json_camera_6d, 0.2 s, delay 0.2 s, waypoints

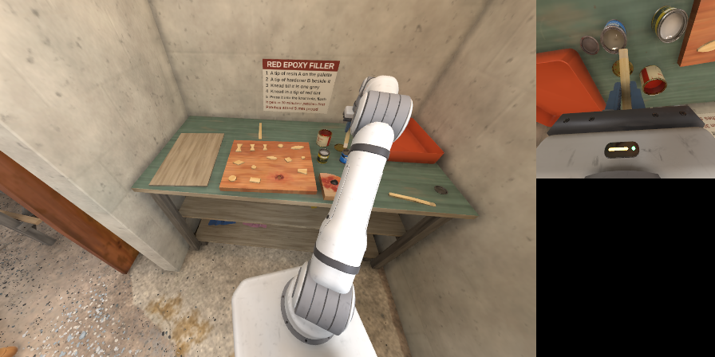R 392 -236 861, 5 43 90, -99 -11 10, 15. Base. Camera 627, 0 -68 -73
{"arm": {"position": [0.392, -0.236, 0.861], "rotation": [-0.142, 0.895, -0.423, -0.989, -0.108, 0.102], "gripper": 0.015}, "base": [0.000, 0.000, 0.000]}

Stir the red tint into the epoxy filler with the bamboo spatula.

{"arm": {"position": [0.343, -0.304, 0.885], "rotation": [-0.442, 0.896, -0.041, -0.838, -0.397, 0.374], "gripper": 0.008}, "base": [0.000, 0.000, 0.000]}
